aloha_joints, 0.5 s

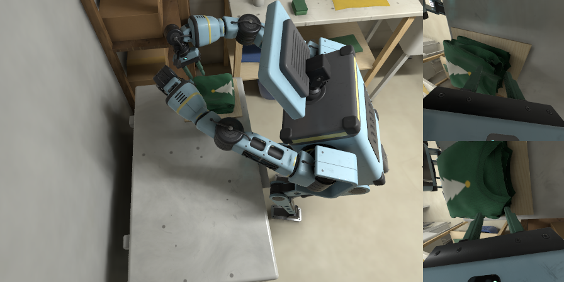R joints 138 17 -101 44 -56 113 -72, 601 -178 941, -42 14 -89, 89 26 -38, 48. L joints 133 -8 -82 30 115 -106 -34, 586 -39 944, -36 -27 -89, 90 13 -41, 48. Torso joints 286. Base. Camera 352 672 1940, 11 -46 -88, -98 -18 -3
[2.323, -0.131, -1.433, 0.527, 2.012, -1.858, -0.601, 0.44, 2.414, 0.293, -1.755, 0.772, -0.975, 1.969, -1.251, 0.44, 0.286, 0.000, 0.000, 0.000]

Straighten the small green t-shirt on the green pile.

[2.338, -0.123, -1.434, 0.550, 1.999, -1.846, -0.593, 0.44, 2.427, 0.295, -1.749, 0.775, -0.982, 1.957, -1.252, 0.44, 0.286, 0.000, 0.000, 0.000]
